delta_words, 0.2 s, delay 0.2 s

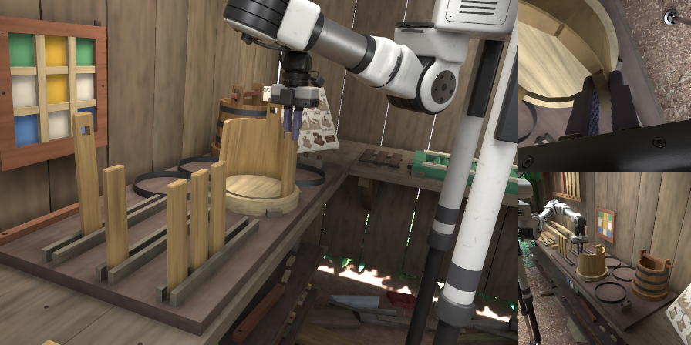R 101 207 1043, 3 100 -4, 82 -5 -57, 12. Base. Camera 430, 3 29 96, 100 -10 0

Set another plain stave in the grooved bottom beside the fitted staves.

R down 1 away 1 tipaway 0 open 21 B500500500
